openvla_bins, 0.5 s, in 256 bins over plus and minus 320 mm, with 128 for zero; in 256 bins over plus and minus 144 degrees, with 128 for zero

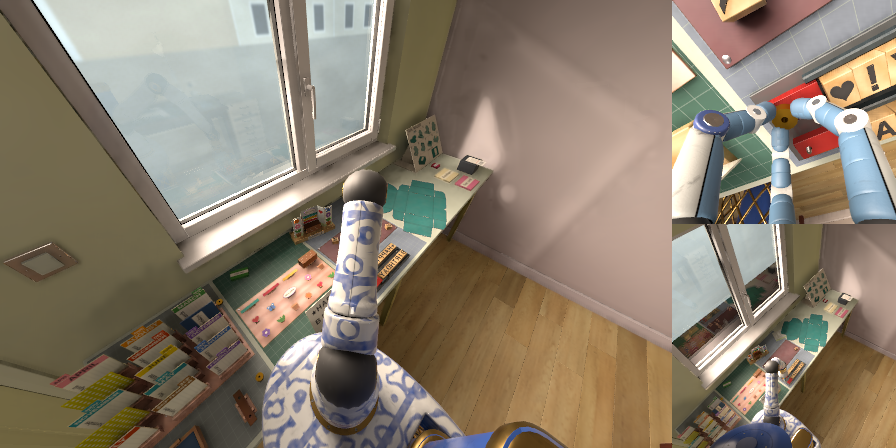R 117 213 955, -1 72 70, 97 17 -16, 17, tips 0 -17 146, 17 6 146, -15 4 145. Base. Head -46 44. Camera 1608, 0 -72 -69

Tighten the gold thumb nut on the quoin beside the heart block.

128 128 128 128 127 127 36 128 120 132 140 132 134 120 134 133 128 128 128 128 128
